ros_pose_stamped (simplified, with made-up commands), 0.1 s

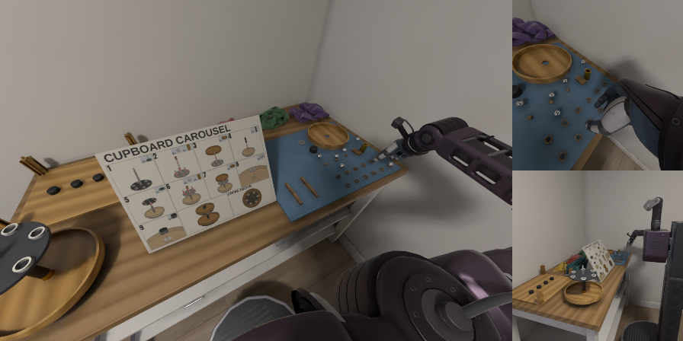R 324 -612 123, 34 27 -90, 27 -95 -18, 15, tips 12 20 105, 13 59 105, 5 36 63, -8 34 56, -18 33 50. Base. Head -26 47. Camera 121 -39 526, 61 -30 -73, -45 -90 0
pose: {position: {x: 0.3236, y: -0.6118, z: 0.1232}, orientation: {x: -0.968, y: -0.118, z: -0.191, w: 0.116}}
gripper: {position: 0.0150}
thumb: {thumb_x: 0.0123, thumb_y: 0.0200, thumb_z: 0.1046}
index: {index_x: 0.0127, index_y: 0.0587, index_z: 0.1053}
middle: {middle_x: 0.0051, middle_y: 0.0364, middle_z: 0.0629}
ring: {ring_x: -0.0084, ring_y: 0.0336, ring_z: 0.0559}
little: {little_x: -0.0179, little_y: 0.0325, little_z: 0.0498}
base: {forward: 0.0000, left: 0.0000, turn_left: 0.000}
head: {pan: -0.461, tilt: 0.821}

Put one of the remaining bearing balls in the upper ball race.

pose: {position: {x: 0.3169, y: -0.6692, z: 0.1073}, orientation: {x: -0.978, y: -0.069, z: -0.186, w: 0.066}}
gripper: {position: 0.0152}
thumb: {thumb_x: 0.0122, thumb_y: 0.0200, thumb_z: 0.1045}
index: {index_x: 0.0122, index_y: 0.0589, index_z: 0.1052}
middle: {middle_x: 0.0050, middle_y: 0.0369, middle_z: 0.0627}
ring: {ring_x: -0.0085, ring_y: 0.0336, ring_z: 0.0561}
little: {little_x: -0.0177, little_y: 0.0325, little_z: 0.0497}
